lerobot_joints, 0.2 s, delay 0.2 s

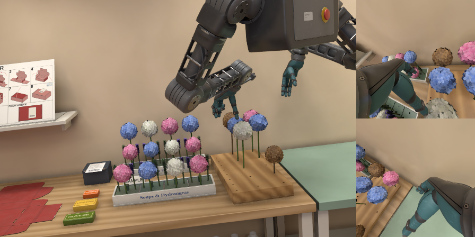R joints -37 20 39 136 49 -96 31, 249 -395 340, -25 49 -84, 77 -43 -48, 96, tips 15 -12 123, 21 106 124, 4 106 125, -13 107 122. L joints 34 12 -82 107 -1 -95 83, 367 -81 274, -1 0 -100, -100 0 1, 94, tips 15 8 124, 24 -101 126, 6 -101 125, -10 -40 66. Torso joints 763. Base. Camera -634 1067 617, 74 -64 -21, -67 -74 -11
{"right_j1.pos": -37.2, "right_j2.pos": 20.4, "right_j3.pos": 39.1, "right_j4.pos": 135.9, "right_j5.pos": 49.3, "right_j6.pos": -95.8, "right_j7.pos": 31.0, "right_grip.pos": 100, "right_thumb_x.pos": 14.9, "right_thumb_y.pos": -12.0, "right_thumb_z.pos": 123.1, "right_index_x.pos": 21.1, "right_index_y.pos": 105.6, "right_index_z.pos": 124.2, "right_middle_x.pos": 3.9, "right_middle_y.pos": 106.3, "right_middle_z.pos": 125.3, "right_ring_x.pos": -12.5, "right_ring_y.pos": 106.7, "right_ring_z.pos": 121.6, "left_j1.pos": 34.4, "left_j2.pos": 11.7, "left_j3.pos": -82.2, "left_j4.pos": 106.9, "left_j5.pos": -0.7, "left_j6.pos": -95.0, "left_j7.pos": 82.6, "left_grip.pos": 98, "left_thumb_x.pos": 14.7, "left_thumb_y.pos": 7.8, "left_thumb_z.pos": 124.3, "left_index_x.pos": 24.0, "left_index_y.pos": -100.9, "left_index_z.pos": 125.7, "left_middle_x.pos": 6.4, "left_middle_y.pos": -101.4, "left_middle_z.pos": 125.1, "left_ring_x.pos": -10.0, "left_ring_y.pos": -40.3, "left_ring_z.pos": 66.4, "t1.pos": 763.2, "forward.pos": 0.0, "left.pos": 0.0, "turn_left.pos": 0.0}

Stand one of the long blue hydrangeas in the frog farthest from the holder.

{"right_j1.pos": -37.2, "right_j2.pos": 20.3, "right_j3.pos": 39.1, "right_j4.pos": 135.9, "right_j5.pos": 49.4, "right_j6.pos": -95.7, "right_j7.pos": 31.0, "right_grip.pos": 100, "right_thumb_x.pos": 14.9, "right_thumb_y.pos": -12.0, "right_thumb_z.pos": 123.1, "right_index_x.pos": 21.1, "right_index_y.pos": 105.6, "right_index_z.pos": 124.3, "right_middle_x.pos": 3.9, "right_middle_y.pos": 106.3, "right_middle_z.pos": 125.3, "right_ring_x.pos": -12.6, "right_ring_y.pos": 106.7, "right_ring_z.pos": 121.6, "left_j1.pos": 37.3, "left_j2.pos": -3.5, "left_j3.pos": -82.6, "left_j4.pos": 92.3, "left_j5.pos": -0.7, "left_j6.pos": -102.3, "left_j7.pos": 91.2, "left_grip.pos": 97, "left_thumb_x.pos": 14.8, "left_thumb_y.pos": 7.9, "left_thumb_z.pos": 124.4, "left_index_x.pos": 24.0, "left_index_y.pos": -100.9, "left_index_z.pos": 125.8, "left_middle_x.pos": 6.4, "left_middle_y.pos": -101.4, "left_middle_z.pos": 125.0, "left_ring_x.pos": -10.0, "left_ring_y.pos": -40.3, "left_ring_z.pos": 66.3, "t1.pos": 763.2, "forward.pos": -0.1, "left.pos": -0.1, "turn_left.pos": 0.0}
